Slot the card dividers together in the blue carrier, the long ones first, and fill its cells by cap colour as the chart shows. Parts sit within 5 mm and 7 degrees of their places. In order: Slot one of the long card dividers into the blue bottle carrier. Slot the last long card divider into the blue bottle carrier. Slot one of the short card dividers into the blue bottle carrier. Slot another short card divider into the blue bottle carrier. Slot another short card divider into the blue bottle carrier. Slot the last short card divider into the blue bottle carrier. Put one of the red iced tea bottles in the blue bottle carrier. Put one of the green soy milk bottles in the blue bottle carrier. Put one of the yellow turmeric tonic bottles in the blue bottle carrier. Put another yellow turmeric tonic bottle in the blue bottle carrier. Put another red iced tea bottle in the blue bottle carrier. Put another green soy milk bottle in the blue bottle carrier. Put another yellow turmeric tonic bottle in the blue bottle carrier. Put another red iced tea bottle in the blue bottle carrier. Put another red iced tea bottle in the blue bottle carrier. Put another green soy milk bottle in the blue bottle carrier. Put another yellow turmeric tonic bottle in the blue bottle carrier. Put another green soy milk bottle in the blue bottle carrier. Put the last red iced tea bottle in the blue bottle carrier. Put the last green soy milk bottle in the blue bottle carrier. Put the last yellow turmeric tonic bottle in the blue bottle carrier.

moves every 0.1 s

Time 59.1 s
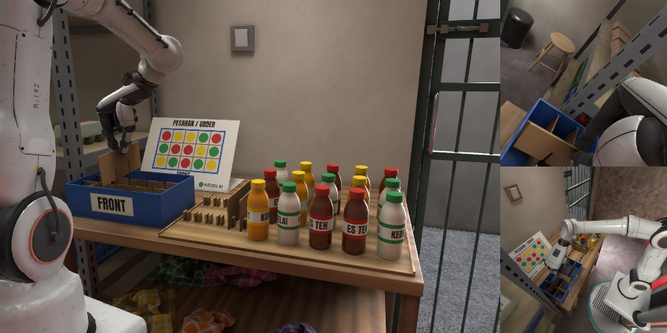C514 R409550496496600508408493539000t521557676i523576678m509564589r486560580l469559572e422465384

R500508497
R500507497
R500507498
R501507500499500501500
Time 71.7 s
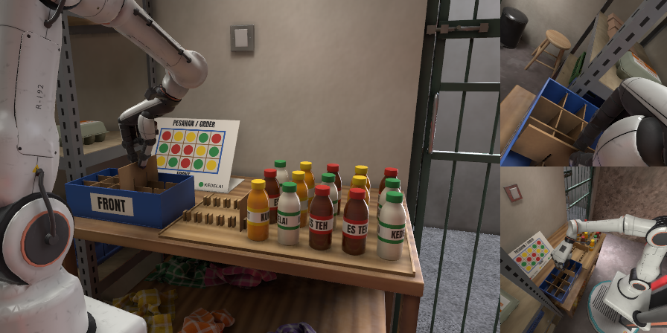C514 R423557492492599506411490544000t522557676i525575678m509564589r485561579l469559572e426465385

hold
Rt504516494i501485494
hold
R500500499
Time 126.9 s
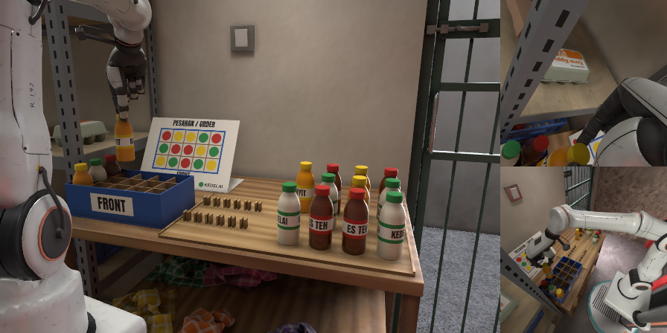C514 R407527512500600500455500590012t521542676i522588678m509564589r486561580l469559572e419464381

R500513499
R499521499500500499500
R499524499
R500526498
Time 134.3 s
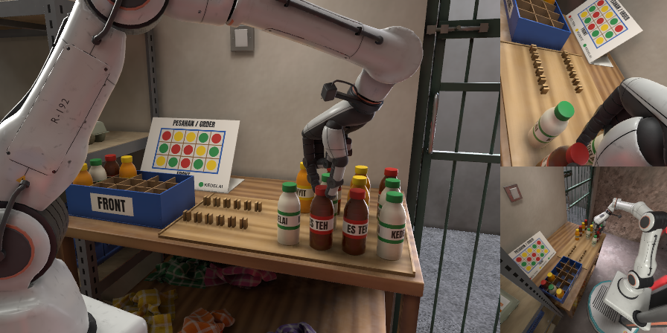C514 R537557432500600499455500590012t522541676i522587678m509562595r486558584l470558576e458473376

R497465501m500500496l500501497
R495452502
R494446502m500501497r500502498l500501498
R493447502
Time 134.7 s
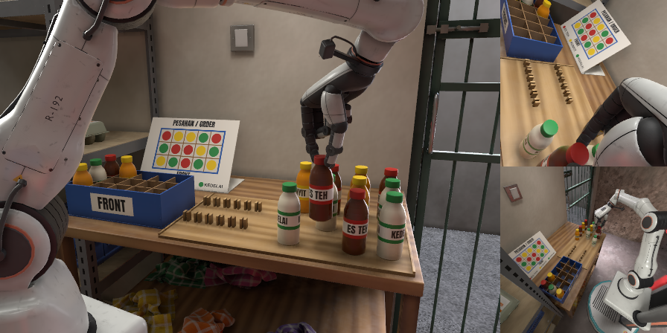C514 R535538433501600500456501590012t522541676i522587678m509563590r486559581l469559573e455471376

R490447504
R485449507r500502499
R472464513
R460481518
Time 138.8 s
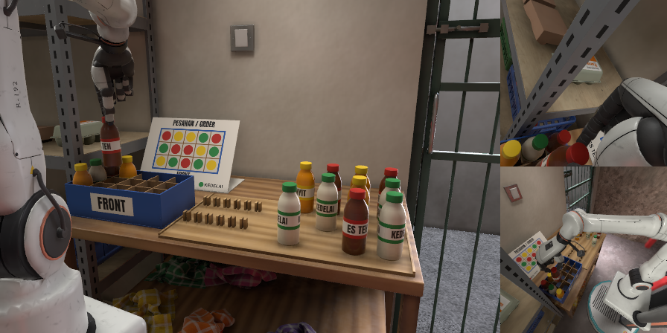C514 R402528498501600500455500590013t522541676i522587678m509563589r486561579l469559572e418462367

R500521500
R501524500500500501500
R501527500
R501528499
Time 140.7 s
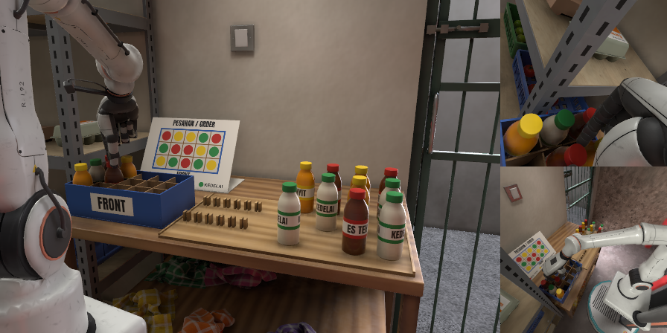C514 R402556499499600500455500589017t522539676i521590678m509563589r486561579l469559572e418463373

R519483490t500491500i499510500m500499506r500498505l501498505
R536486482t500490500i500512499l500498504
R546492477t500494500m500497507r500497509l501497508
R548497475t500499500i500504500m500499508r500499506l501499504
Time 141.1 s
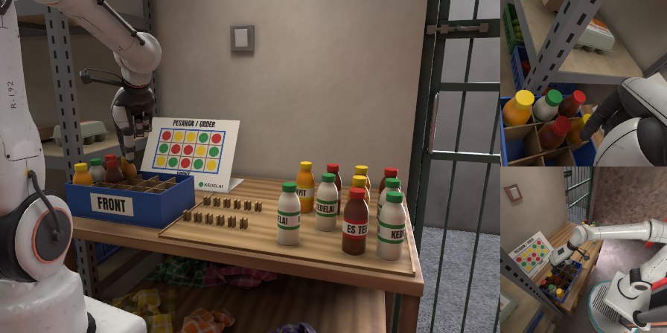C514 R418552491499600501455499589030t521530676i521602678m509561597r486558587l469556579e418462366

R549500475m500500509r500500505
R548500475r500500503l500500502
R549499475r500500503
R549499475m499501502r500500503l500500502
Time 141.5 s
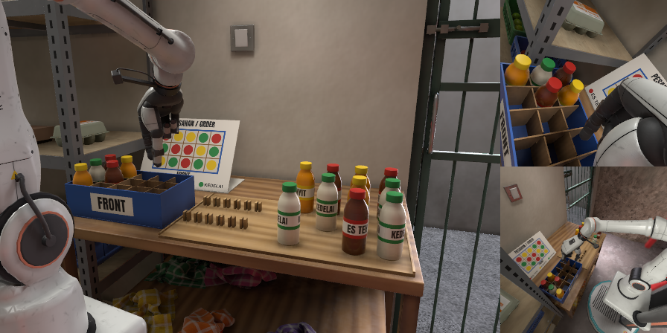C514 R438551480498600501455498589030t521530676i521603678m509562604r486558591l469556581e417462361

R549500475r500499502l501500502
R550500475m500500501r500499502l501500502
R549500475l501500502
R549500475
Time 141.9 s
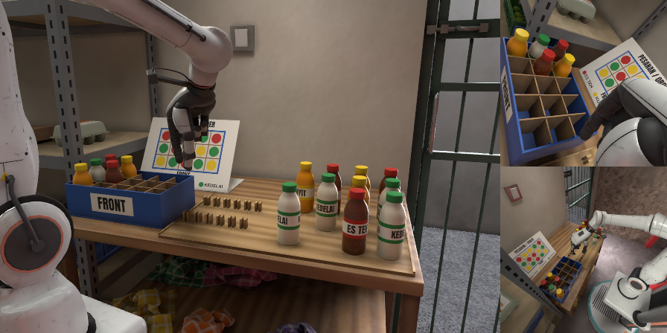C514 R460551469498600501455498589030t521530676i521603678m509562605r486557594l470556584e417462363

R550500475
R549500476l500499501
R549500475
R549499476
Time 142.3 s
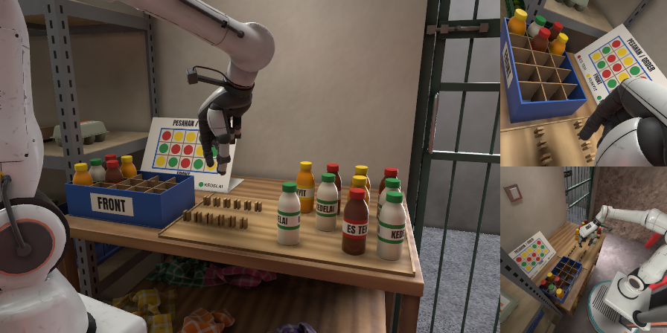C514 R478551460498600501455498589030t521530676i521603678m509562605r486557594l470555585e422462367

R550500475499500498500
R550500475
R548500476
R548500476
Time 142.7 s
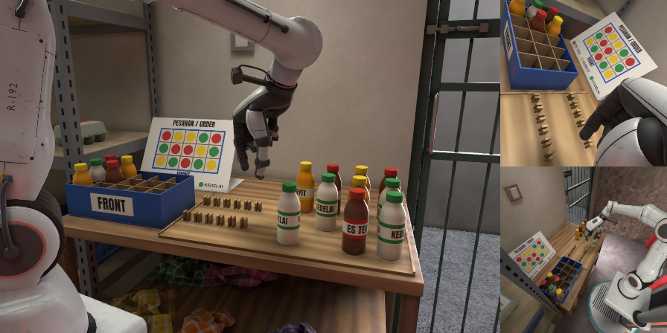C514 R502551448500600501455499589030t521530676i521603678m509562605r486557594l470555585e431464372

R547500476
R545499477
R534500483
R522500489
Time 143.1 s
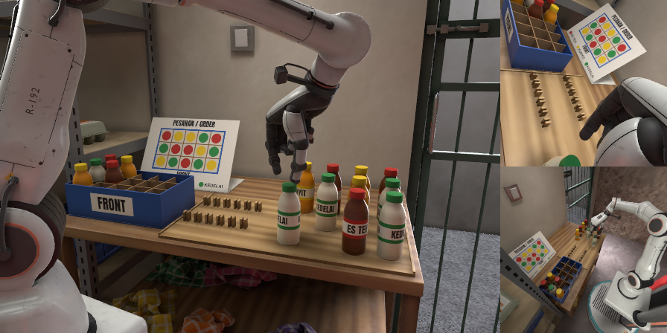C514 R519551439499600501455499589030t521530676i521603678m509562605r486557594l470555585e443467374

R510500495
hold
hold
R499499499
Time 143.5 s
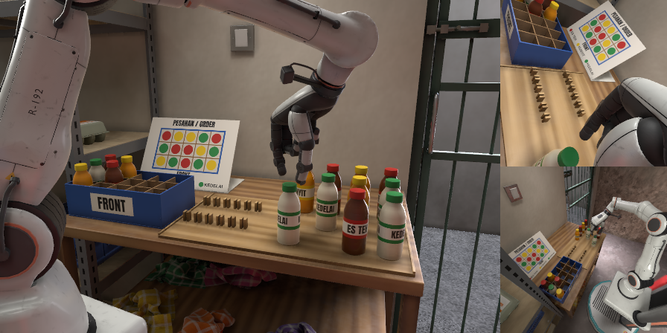C514 R520551439500600500455500589030t521530676i521603678m509562605r486557594l470555585e445467374

hold
R499499499
R498499500
hold
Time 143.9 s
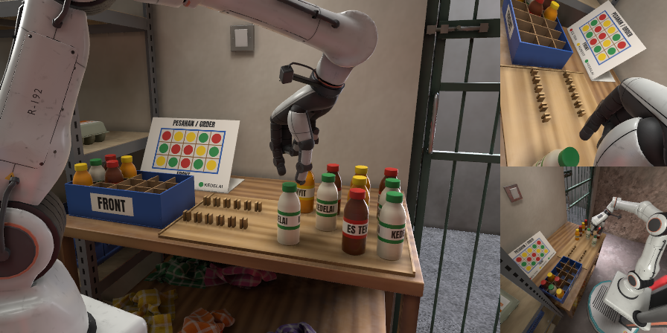C514 R520551438500600500455500589030t521530676i521603678m509562605r486557594l470555585e445467374

hold
hold
R499506499t500505500i500494500
R498513499
R499517499i500494500
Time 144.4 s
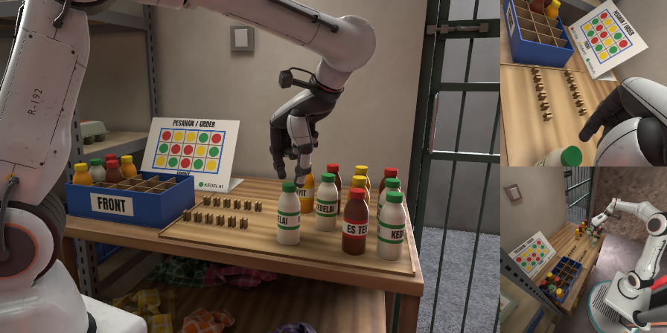C514 R520553438500600500455500589026t522533676i521600678m509562605r486557594l470555585e445467374

R499515499t500503500i500494500
R499509499t500503500i500494500
Rt500503500i500494500
Rt499504500i500494500
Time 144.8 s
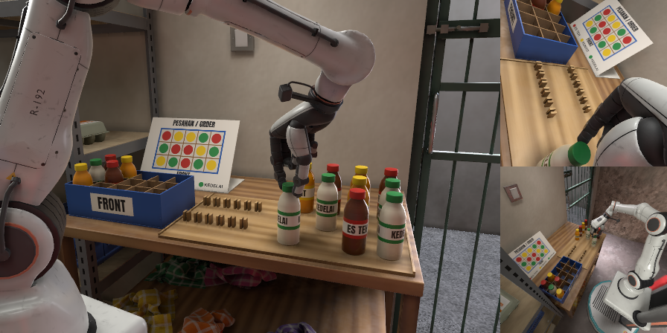C514 R520558438500600500455500589018t522537676i522592679m509562605r486557594l470555585e446468375

Rt499504500i500493499
Rt500504500i501493499
Rt501503499
Rt502512497i502487496m500500497r500500497l500501497
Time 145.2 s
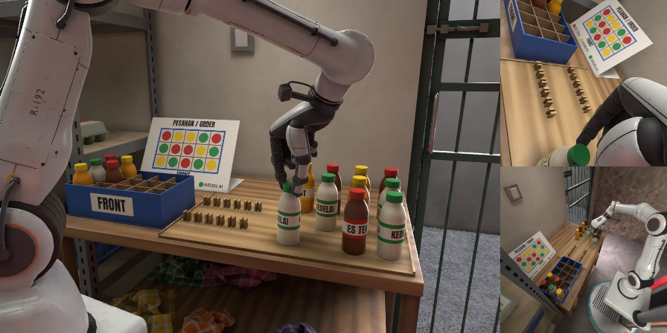C514 R520558438500600500455500589014t521539677i522588679m509562605r486557594l470555585e446468375

R500500500t502520494i503480493m500499495r500500496l501501496
Rt502523493i503478492r500500496
Rm500500495r500500496l501501496
R499499500t502522494m500500495r499500496
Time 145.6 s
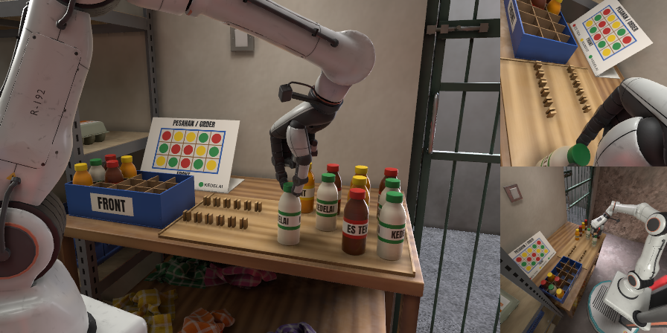C514 R520558438500600500455500589011t521541676i522587678m509561601r486557590l470556581e446468375

Rr499500496l501501497
R498495500m500500496r500501496l500501497
R495488501m500500496r500501496l500501497
R485482505
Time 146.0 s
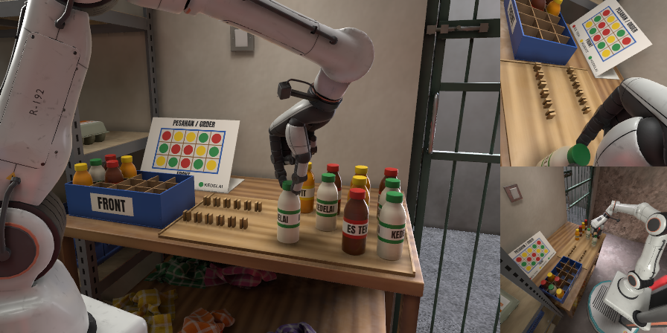C514 R519556439500600500455500589012t521541676i522587678m510562594r486558584l470558576e445467375

R469479511t503522494m500501496r500501496l500501497
R457478515
R452480516
R451482517m500502498r499502499l500501499
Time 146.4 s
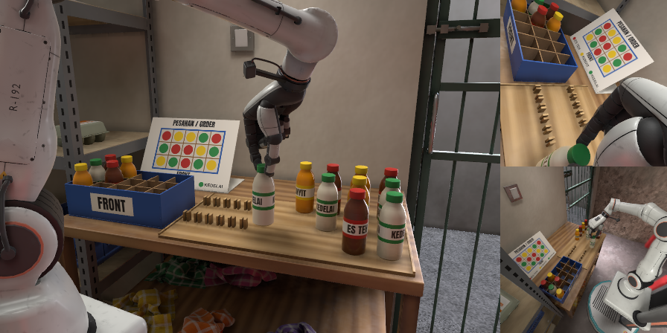C514 R503548445501600500455501589012t521541676i522587678m510563591r486559580l469559573e432464371

R450484518
R450484517
R451484517
R451484517
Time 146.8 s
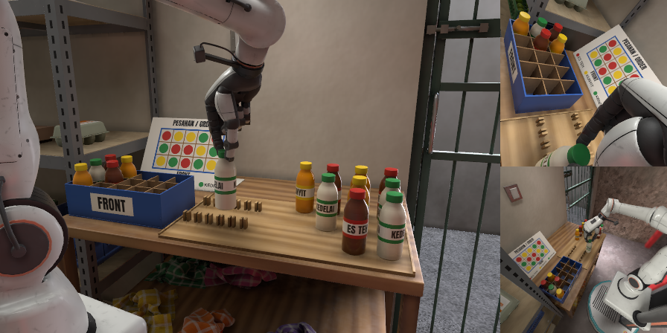C514 R484542452501600499455501589013t521541676i522587678m510564589r486560580l469560572e418462364

R451485517
R450484517
R452484517
R452485518
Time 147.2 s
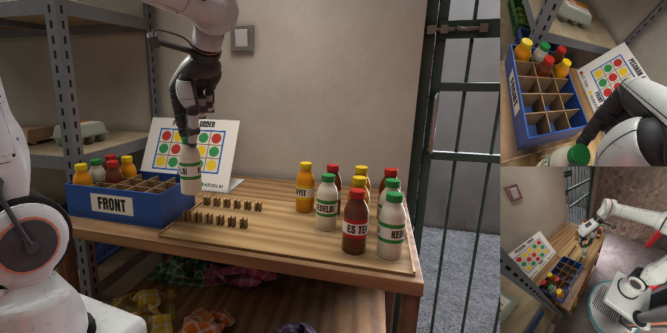C514 R460535461501600499455501589013t521541676i522587678m510564589r486560580l469560572e411463356

R452485518
R451484518
R451485517
R450488518
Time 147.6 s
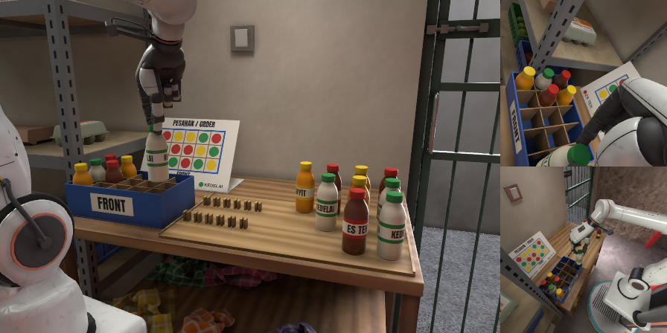C514 R439529469501600499455501590013t521541676i522587678m510564589r486560580l469560572e411464350

R450491518
R450495518
R450497518
R451499518
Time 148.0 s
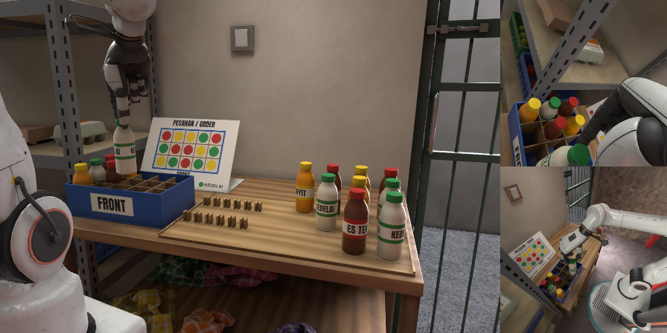C514 R416527477501600499455502590013t521541676i522587678m510564589r486560580l469560572e415464349

R452499518
R459500515
R471500511
R485499506
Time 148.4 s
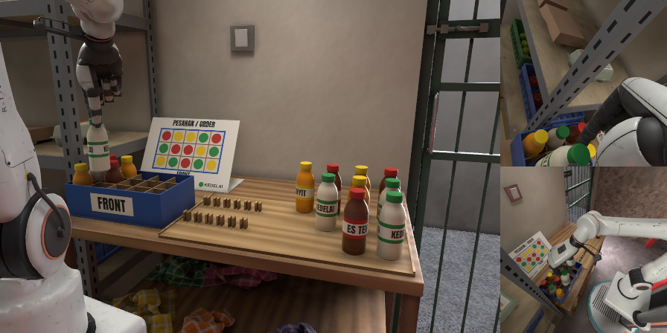C514 R399527484501600499455501589013t521541676i522587678m510564589r486560580l469560572e418463353

hold
R500499500
hold
hold
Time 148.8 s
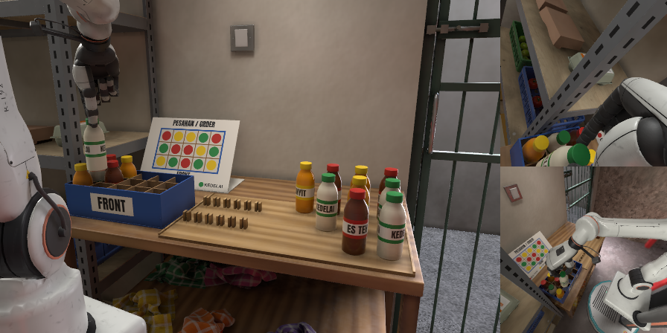C514 R397527485500600500455500589013t521541676i522587678m510564589r486560580l469560572e418463353

hold
R502499499
R503499499
hold
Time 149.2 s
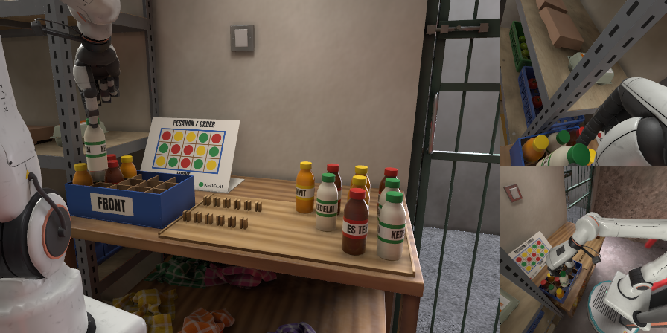C514 R397527485500600500455500589013t521541676i522587678m510564589r486560580l469560572e418463353

hold
hold
R500506500
R499513501499500499500
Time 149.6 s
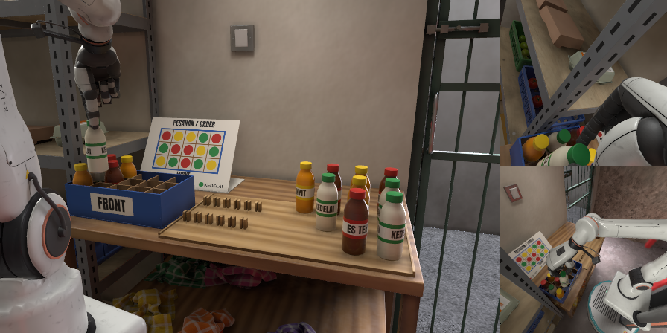C514 R397529485501600500455500590013t521541676i522587678m510564589r486560580l469560572e418463353

R499520501
R499523500
R500527499500500500500
R500528499
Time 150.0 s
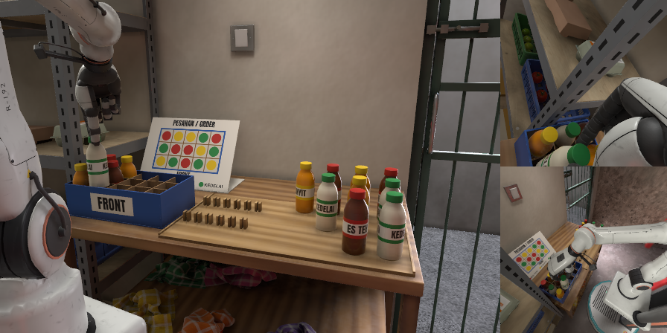C514 R397539485501600499455502589013t521541676i522587678m510564589r486560580l469560572e418463355

R501530499
R501532499
R501530499
R500525499
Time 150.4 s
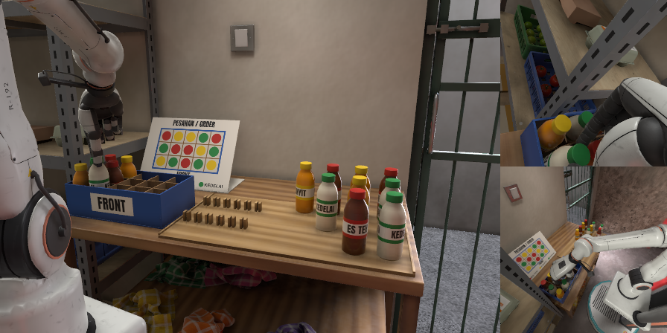C514 R397553485501600499455502589013t521541676i522587678m510564589r486560580l469560572e418462358

R500518499
R501510499
R501503499
hold
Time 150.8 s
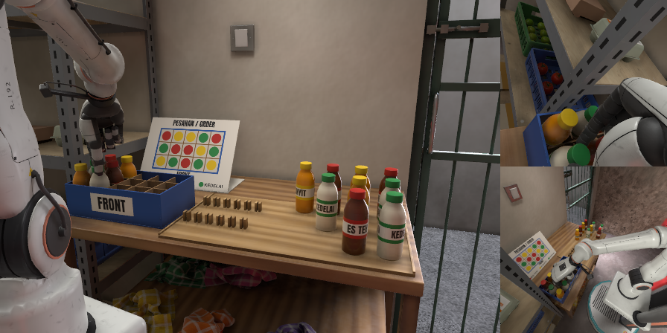C514 R397559485501600499455502589013t521541676i522587678m510564589r486560580l469560572e418462360

Rt504522493i503479493r500501499
hold
R501499499t503517495i503484495
Rt500505499i501494499
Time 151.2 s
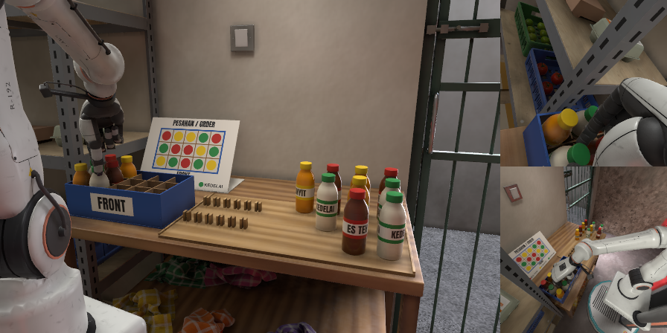C514 R397559485501600499455501589013t522541676i522587678m510564589r486561579l469560572e418462360

R501498499t499499500i500501500r500499500
R500498499t499499500
R500496499t500499500i500501499
R501490499t500498500i500502500
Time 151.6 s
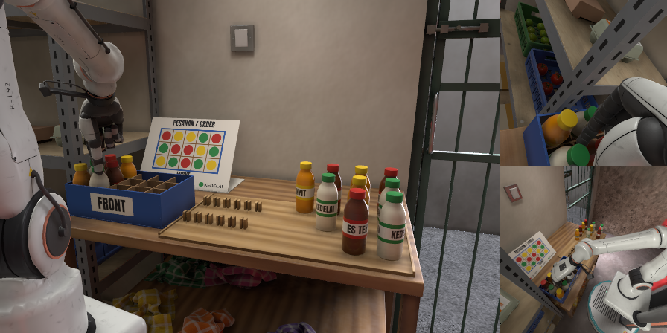C514 R397558485501600499455501589017t521539676i522589678m510564589r486560580l469560572e418462359

R504485500t500495500i499507500m500499502r500500502l500499502
R520484500t500489500i499513500m499501505r500499505
R538488500t500492500m499499507l500498505
R549493500t500497500i500506500m499498511r500498509l501497508
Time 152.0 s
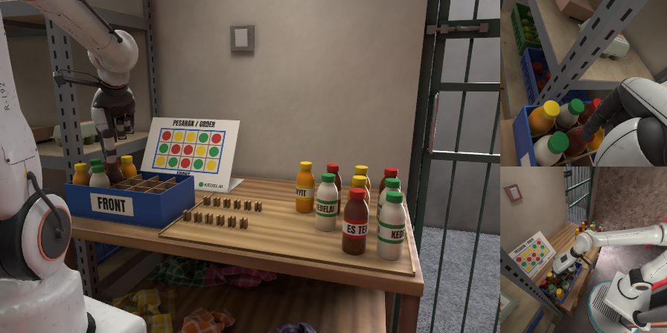C514 R408552485501600500455501589032t521529676i521602678m509564595r486559584l468558576e417462358

R551497500t500501500l501499505
R553500500m500501505r500499506l500501504
R553500501m500500503r500500503l501500502
R554499501m500500503r500500503
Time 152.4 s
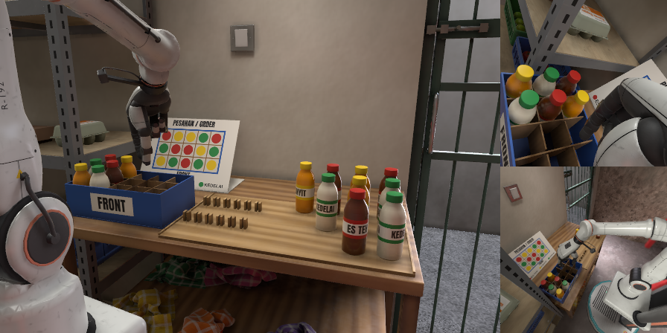C514 R431551485500600499455501589031t521530676i521603678m509562603r486557592l469557582e417462362

R552500500l501499502
R553500500m500500502
R552499500l500499502
R552499500
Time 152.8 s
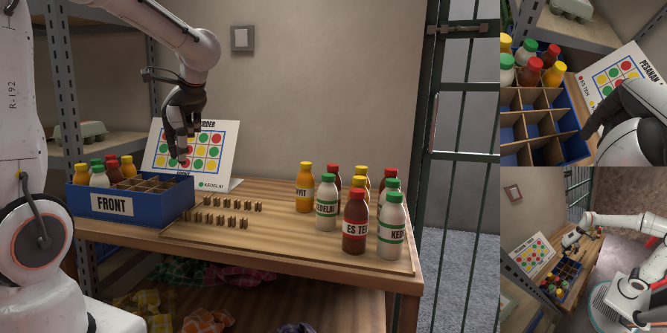C514 R451551485500600499455501589030t521530676i521603678m509562605r486557594l470556584e421463370

R553499501
R553500501
R552499500l501500500
R551499500500500500500
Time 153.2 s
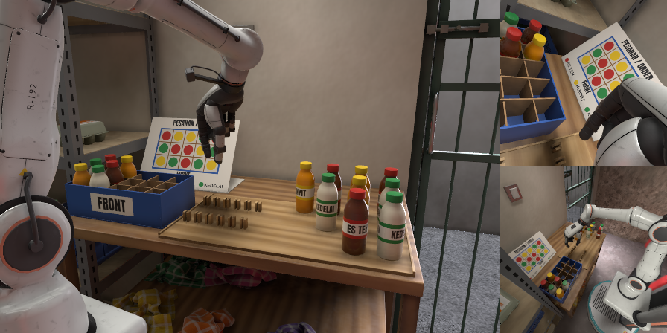C514 R477551486500600499455501589030t521530676i521603678m509562605r486557594l470555585e430465379

R551499500
R552500500
R552499500
R551499500
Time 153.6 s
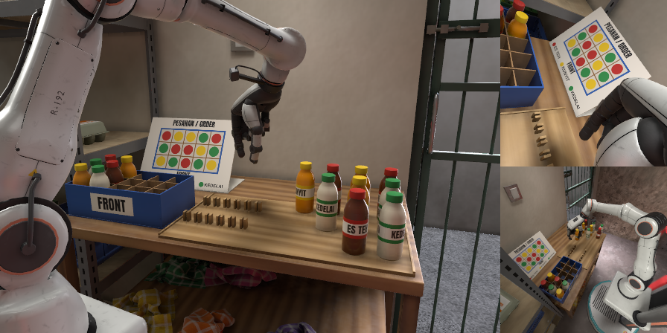C514 R499551486500600499455501589030t521530676i521603678m509562605r486557594l470556585e443469388

R551499500
R551499500
R551499500
R550499500
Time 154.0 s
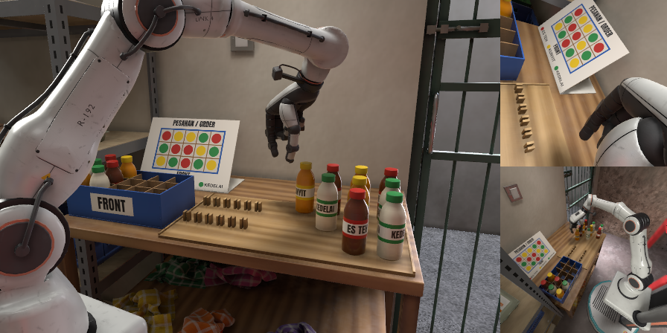C514 R520551486500600499455501589030t521530676i521603678m509562605r486557594l470556585e458479396

R545499500
R534499500
R522499500
R509498501
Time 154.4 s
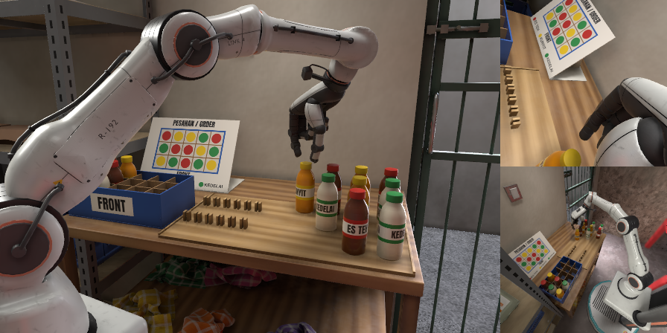C514 R536551486500600499455501589030t521530676i521603678m509562605r486557594l470556585e470489400

hold
hold
R499499499
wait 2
R498499500
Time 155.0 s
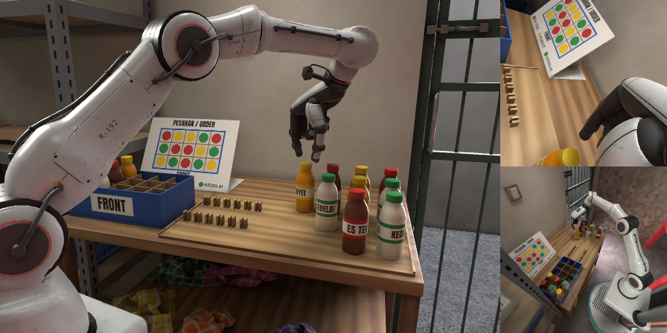C514 R536551486500600499455501589030t521530676i521603678m509562605r486557594l470556585e470489400

hold
R498498499
hold
hold
